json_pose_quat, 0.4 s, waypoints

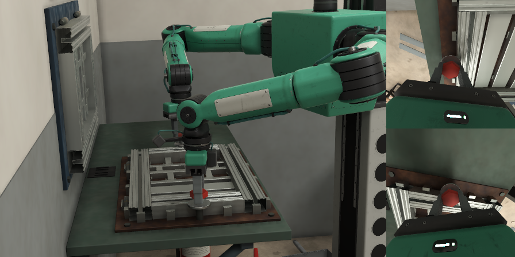R 448 -223 62, 0 0 -100, -100 -6 0, 37. L 609 275 62, 0 0 -100, -48 -87 0, 37. Base. Camera 1105 1434 563, -37 -89 -26, -92 40 -4
{"right": {"position": [0.448, -0.223, 0.062], "rotation": [0.001, -0.727, 0.687, 0.002], "gripper": 0.037}, "left": {"position": [0.609, 0.275, 0.062], "rotation": [0.001, -0.968, 0.250, 0.003], "gripper": 0.037}, "base": [0.000, 0.000, 0.000]}

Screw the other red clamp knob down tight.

{"right": {"rotation": [0.000, -0.686, 0.728, 0.003], "gripper": 0.051}, "left": {"position": [0.610, 0.273, 0.062], "rotation": [0.000, -0.951, 0.309, 0.003], "gripper": 0.051}}
